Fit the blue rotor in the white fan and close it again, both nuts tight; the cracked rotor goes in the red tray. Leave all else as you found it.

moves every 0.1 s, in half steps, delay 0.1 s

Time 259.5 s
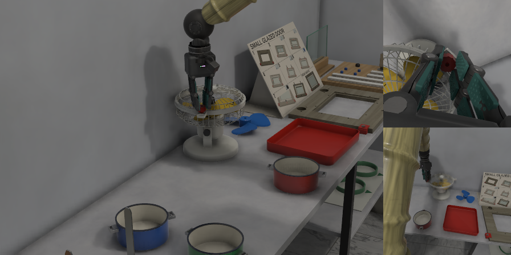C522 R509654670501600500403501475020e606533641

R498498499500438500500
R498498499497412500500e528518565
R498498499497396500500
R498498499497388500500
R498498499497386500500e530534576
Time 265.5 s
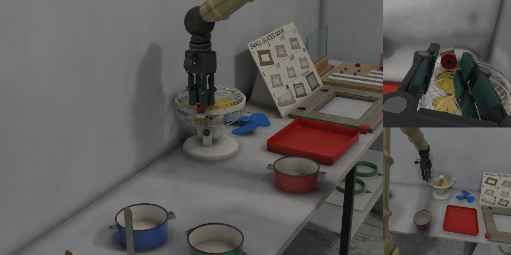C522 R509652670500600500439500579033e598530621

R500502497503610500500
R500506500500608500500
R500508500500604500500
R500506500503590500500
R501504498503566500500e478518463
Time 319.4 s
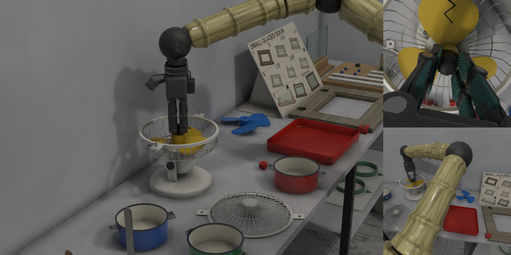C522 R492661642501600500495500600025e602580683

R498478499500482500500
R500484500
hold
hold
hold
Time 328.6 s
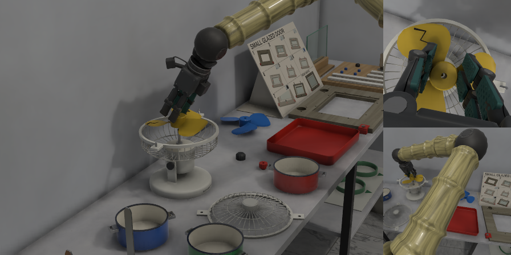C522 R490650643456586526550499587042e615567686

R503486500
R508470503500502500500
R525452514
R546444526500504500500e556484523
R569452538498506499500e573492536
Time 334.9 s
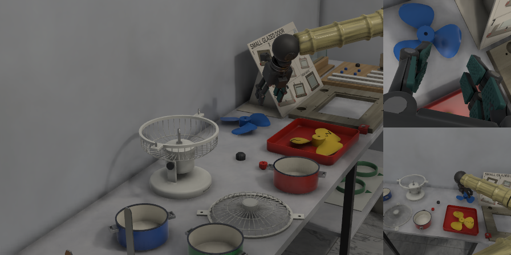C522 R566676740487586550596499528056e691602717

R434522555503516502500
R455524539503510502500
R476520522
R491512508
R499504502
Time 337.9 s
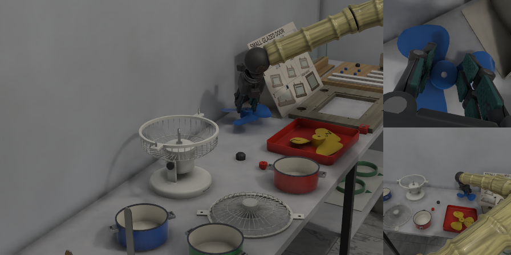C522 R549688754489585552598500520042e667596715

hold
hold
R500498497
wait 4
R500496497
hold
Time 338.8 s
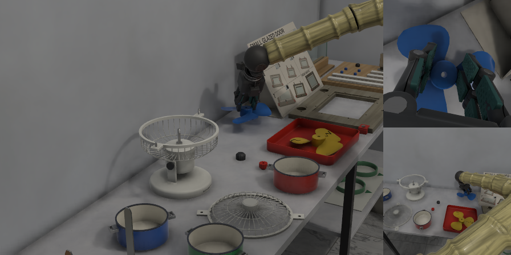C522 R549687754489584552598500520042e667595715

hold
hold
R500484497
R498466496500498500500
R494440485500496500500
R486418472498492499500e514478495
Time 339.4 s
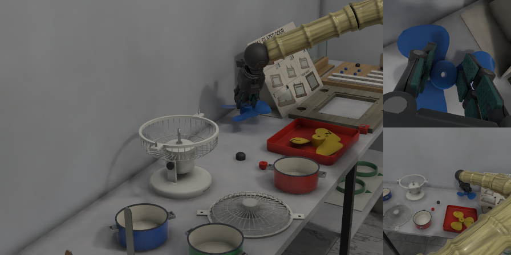C522 R549684753489584552598500521042e668594715

R477412454498488499500e505476494
R470416441498484499500e497470490
R464426429498482499500e489468489
R462434422497482498500e484466488
R458444420497482498500e477468487
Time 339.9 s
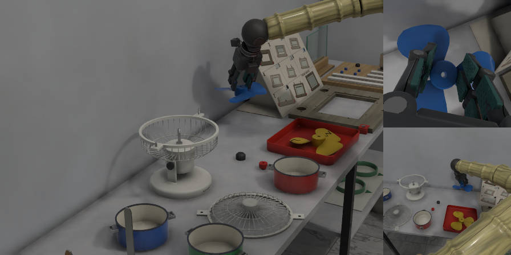C522 R542662740483585549594500533042e669587713

R457450416498480499500e473468486
R455458412498480499500e469468484
R453460408497482500500e463468482
R449466405497482500500e459470481
R451470406500480500500e458470480
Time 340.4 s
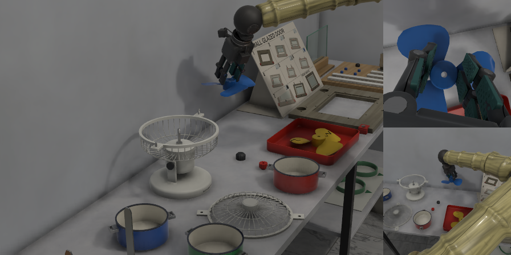C522 R530649717476586544587499549042e661578709

R453474408500480500500e459470478
R452476405499480502500e456472476
R451480404499480502500e451474475
R451484404499482502500e450476474
R451488404500482500500e446478471
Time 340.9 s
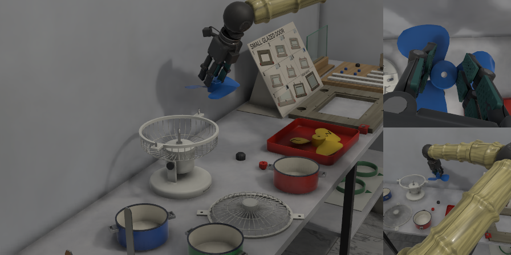C522 R517642691468586539577500564042e648569702

R451492404502480501500e446482471
R451494404500480503500e445482470
R452498405500480503500e445484467
R452504405500482503500e443488466
R451510404502482504500e440492463
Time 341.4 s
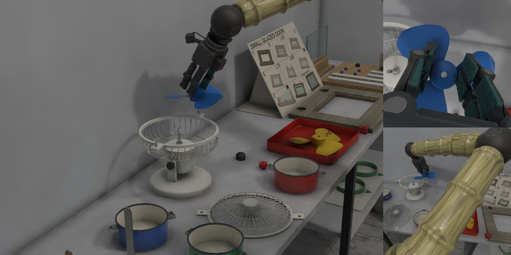C522 R503640665461586533564500577042e633564693

R453520410503486502500e437496464
R462530422502490501500e440502466
R475532450499494502500
R489526479
R498514493
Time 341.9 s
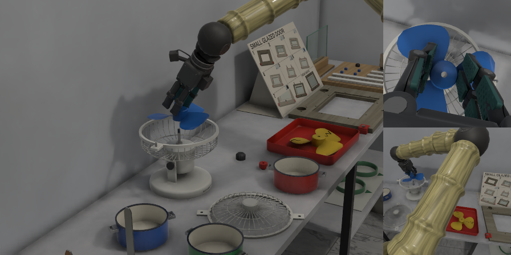C522 R491647643455584530555499584042e616563684

hold
hold
hold
hold
hold
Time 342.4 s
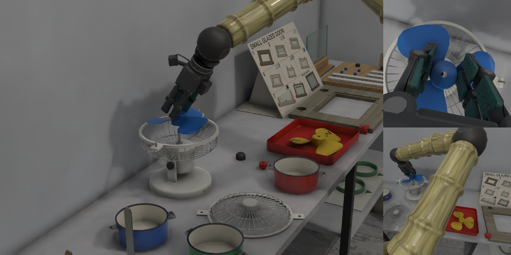C522 R491648642455584529555500584042e616563684

R500500503
hold
R500500503
hold
hold
hold
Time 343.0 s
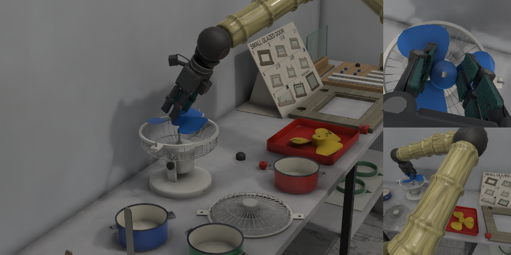C522 R491649643455584529555500584042e616564684

R498508496
R496516495
R498520496
R500520497
R500518500e495512504
R500514500e496512505
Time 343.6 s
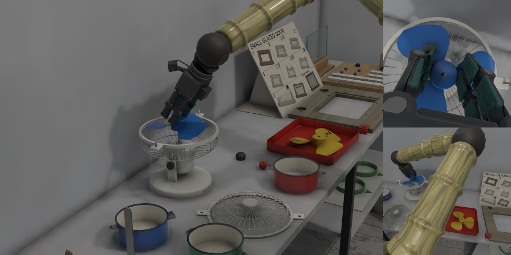C522 R491653642455584529555500584042e614565683

R500510500
hold
hold
hold
R501512498
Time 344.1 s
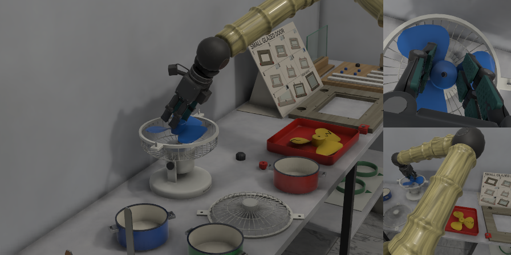C522 R491655643455584529555500584042e614566684

R501524498
R498530499
R498530499
R501524498e492514504
R501518498
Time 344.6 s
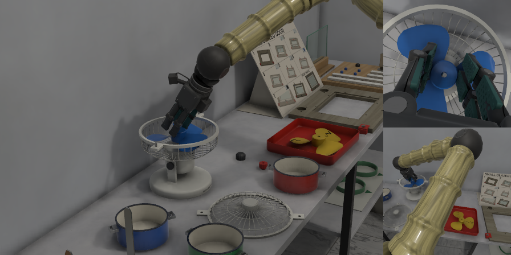C522 R491662643455584530555500584042e612568684

hold
hold
hold
R500500500500500500514
hold
hold
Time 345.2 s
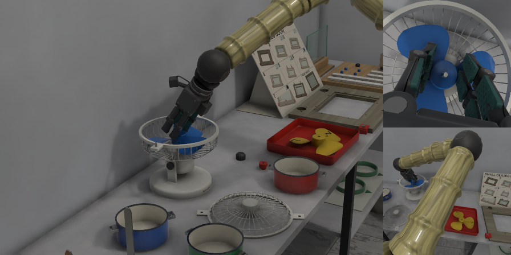C522 R491663643455584529555500584042e611569684

R500498497
R500496497
R500484500
R500468500
R501442498e517480498
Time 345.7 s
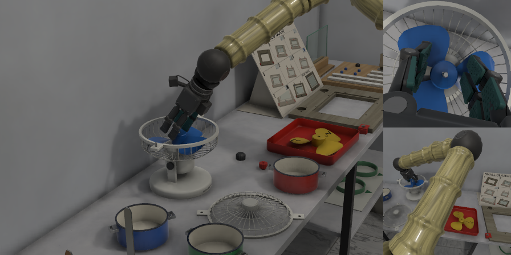C522 R491662642455584529555500584056e612569684

R504422501500500497490e526474500
R522414517498500493500e544472511
R541424535495500491500e559480525
R561452552491500488500e571498540
R574480565489500484500e576512549
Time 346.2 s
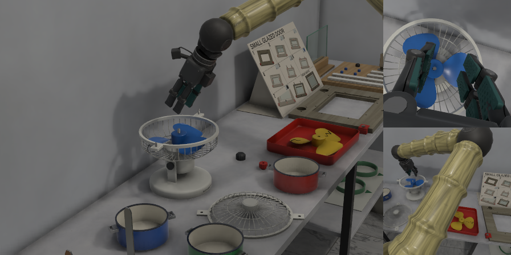C522 R496643646458587528555500584046e621562687

R579504568489502481500e575522550
R580520567489502481500e570528547
R578536563489500481500e566536546
R576544562489500481500e561542542
R571556558489502481500e553544539
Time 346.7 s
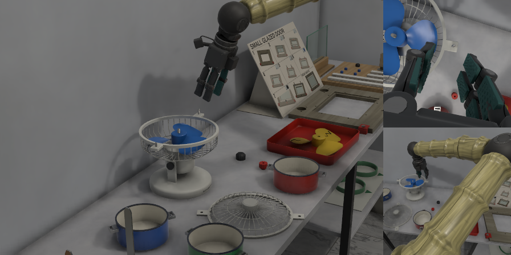C522 R517644664472594518555500584046e641569700

R567566554489502481500e545544533
R559574548491502483500e536544528
R553582543491502483500e524544524
R543590536489500481500e511542519
R535594527488500483500e499540514
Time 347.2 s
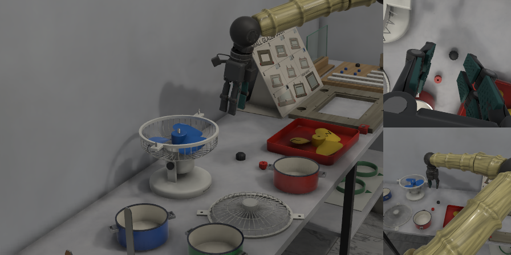C522 R534663678488599508556500583046e653581709

R527594518491502485500e491538511
R515586509494500488500e481530505
R508564503496500492500e480524502
R503540500
R501518498
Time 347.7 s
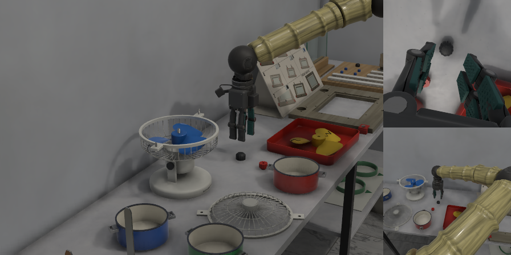C522 R540687683501600500556500583046e650591711

hold
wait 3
R500498497
hold
hold
hold
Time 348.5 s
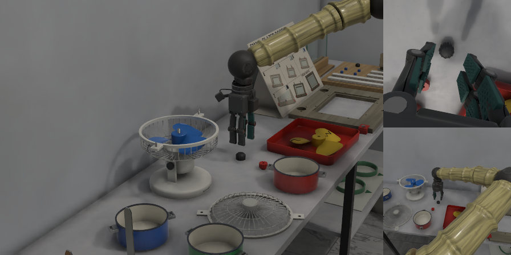C522 R540689683500600500556500583046e650591711

R498508499
R498520499
R497534498
R496542499
R497540500
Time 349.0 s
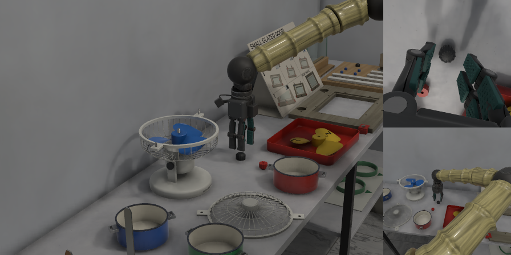C522 R540694683501600500556499583046e648592711

R500536500
R500528497
R500520497e498514503
R500510500e502512504
Re502504501
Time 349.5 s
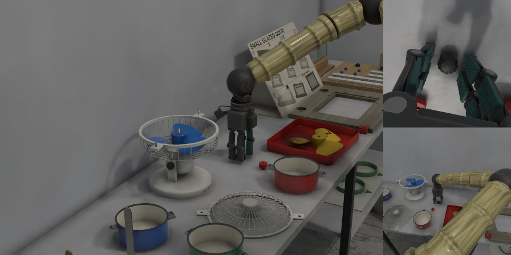C522 R540703683501600500556499583046e645595711

R500498497
hold
hold
R500498500500500500470
hold
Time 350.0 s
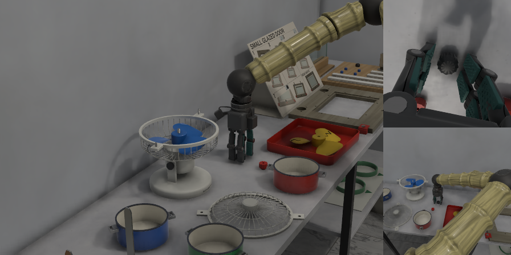C522 R540703683501600500556500583045e645596711

hold
hold
R500498500
R500486500
R500472497
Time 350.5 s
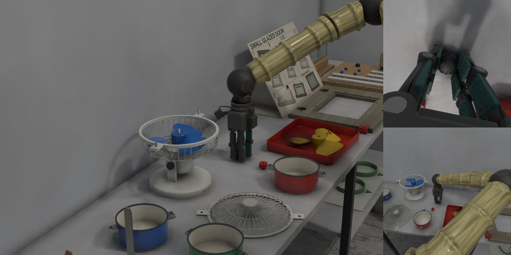C522 R540702683501600500556500583026e645596711

R500464497
R501466498
R500480500
R500494500
hold
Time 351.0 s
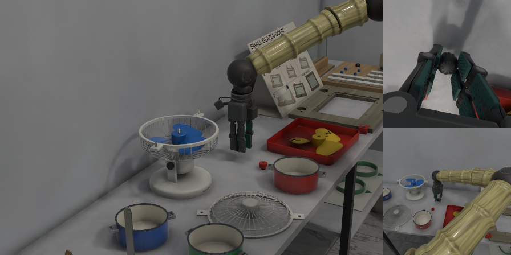C522 R540695683500600500556500583026e647593711

hold
R500484497
R500466497
R496440495500496500500e511484499
R493418492500494500500e512478497
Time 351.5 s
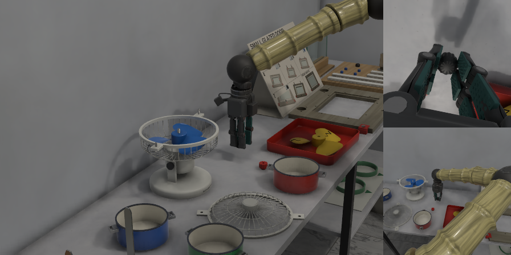C522 R540690683500600500556500583026e648591711

R487406487500492500500e505468491
R479400481500492500500e495464486
R471402472501492498500e482460481
R463408466501490498500e470460477
R455416460500490500500e461460472
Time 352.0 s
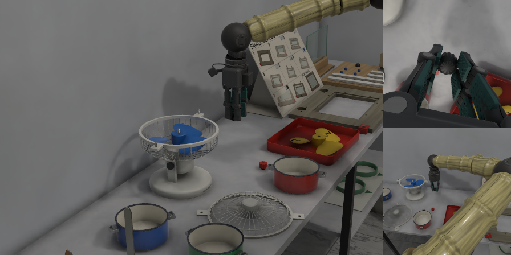C522 R534664678500600500549500587026e648583708

R450426454500492500500e450462469
R442434445500490500500e440464463
R434446439500490500500e429468458
R427458434500492500500e424474454
R424468431500492500500e423480453
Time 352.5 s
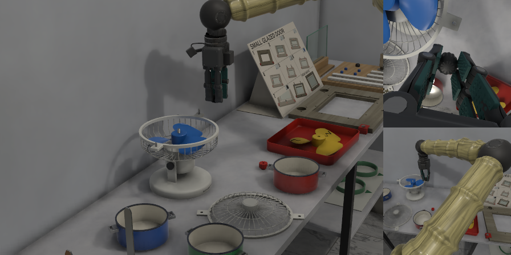C522 R518646663501600500541499591026e634572699

R424480431500490500500
R423490430500490503500
R427504434500492503500
R435512440499494502500e431508455
R455518457e452514470
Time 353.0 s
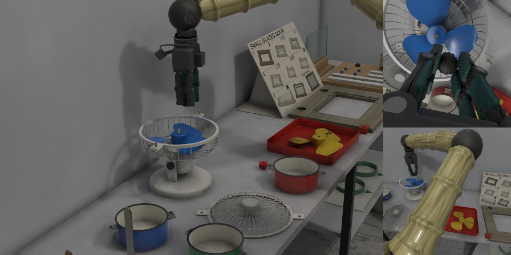C522 R498643645501600500533499594026e612568684

R474518478e474510485
R492510491e490506497
R498502499
hold
hold
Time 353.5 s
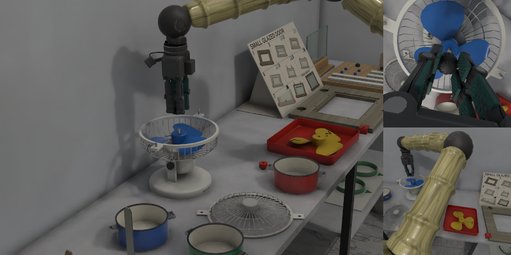C522 R492646640500600500533500595026e604571680

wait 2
R503510502
R502524504
R500540503
R500548503
R502540501
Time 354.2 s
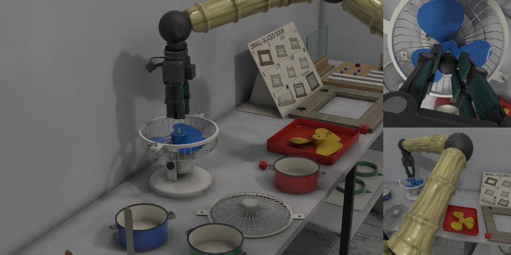C522 R493651641500600500533500595026e604572680

R501528498502496501500
R501516498502476501500e497518508
R501510498500458500500
R498508499498452499500
R500504497500454500500
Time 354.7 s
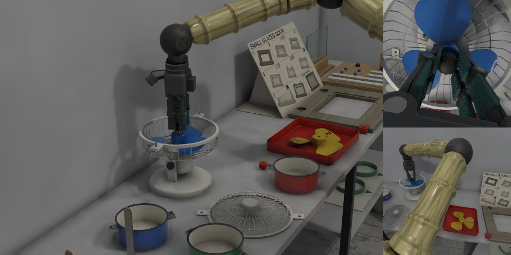C522 R493659641500600500516500599026e603577682

R500500497500460500500
R500498497500468500500
R500500497500482500500
R500500497500494500500
hold
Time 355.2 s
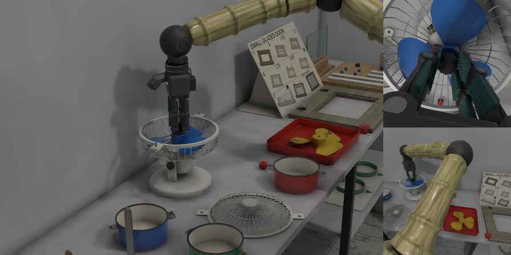C522 R493659641500600501483500599026e603579683

hold
R500504497500510500500e500508503
R500508497500526500500
R500508497499558502500
R500502497499590502500e499478489
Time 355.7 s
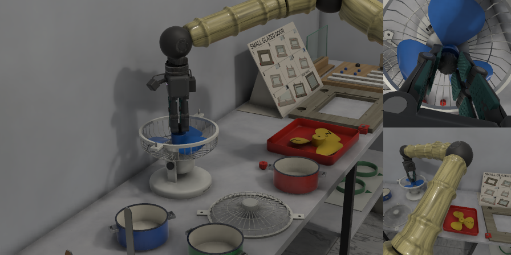C522 R493660641501600501492499600026e603579683

R498502496500604500500
R498502496500604500500e498474483
R498502499500606500500
R498502499500604500500e499474482
R498502499502604501500
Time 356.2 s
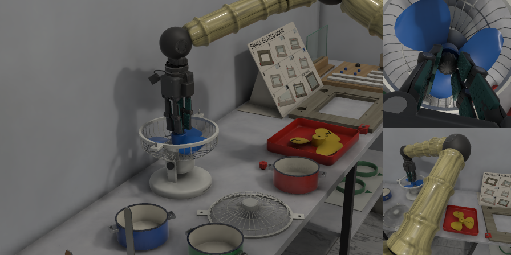C522 R493660641501600500575500567025e602572679

R498502499502608501500e497468478
R498502499502608501500
R502502501500608500500
R502502501502608501500e499468472
R502502501502610501500
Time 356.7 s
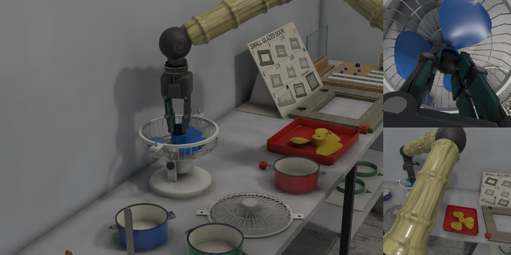C522 R492660641500600500596499472025e601563672

R502502501502610501500
R503502502502610501500e493460459
R503504502503612500500
R504504501501614498500e491460450
R504504501501614498500
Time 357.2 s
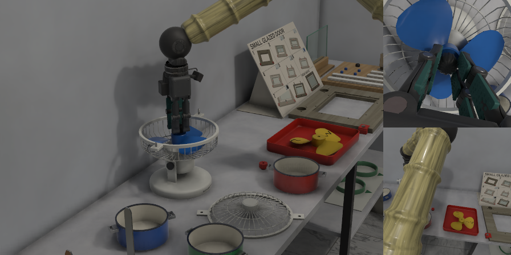C522 R492660641500600500524500403025e600553662

R504504501503614500500e490462441
R506504499503614500500
R506504499501614498500
R506504499501614498500e484470429
R505504496502612497500
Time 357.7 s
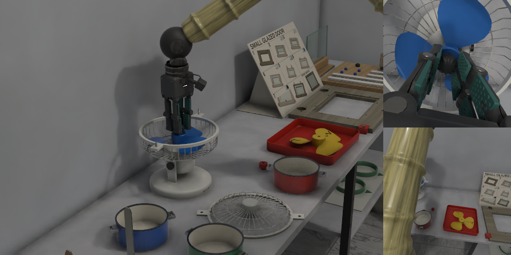C522 R492660642499600500425499434025e597543646

R505504496502612497500
R505504496501614498500e479480423
R505504496501614498500
R505506496501612498500
R505506496502614497500e475496418
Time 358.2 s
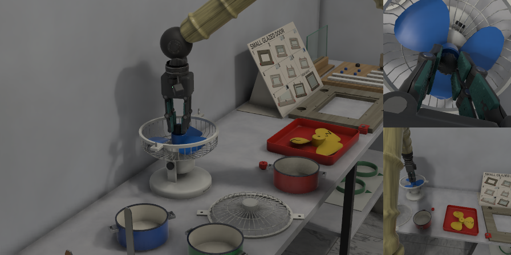C522 R492660642499600500410499545025e591536621

R504506495501614496500
R504506495500610497500
R502506497501592498500
R502506497501570498500
R502506497501536498500
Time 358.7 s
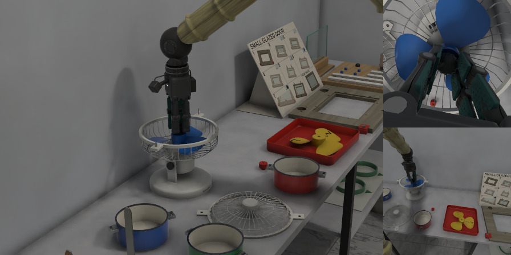C522 R492660641499600500480500598025e587537605

hold
hold
R502502497
R502500497500500497512
R502498497
